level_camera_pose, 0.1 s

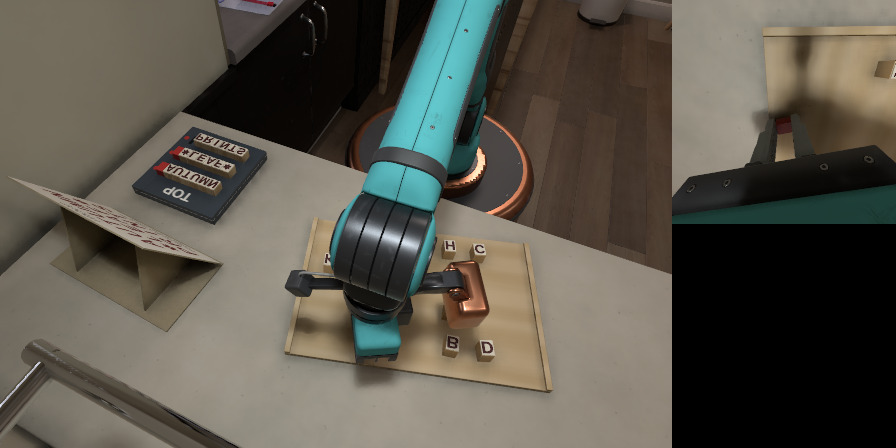R 48 551 228, 0 100 0, -8 0 100, 20. Camera 1363, 1 79 61, 100 -2 0
R512638307500600500492500600020

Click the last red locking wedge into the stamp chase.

R512635307500600500492500600000
